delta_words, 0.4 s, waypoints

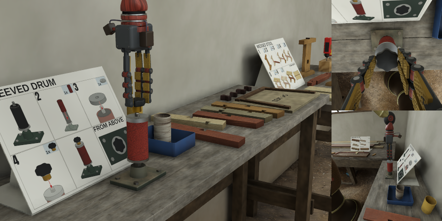R -77 252 1127, 0 100 0, 55 0 84, 44. Camera 475, 0 25 97, 100 1 0

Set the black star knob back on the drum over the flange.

R down 7 cw 17 close 12
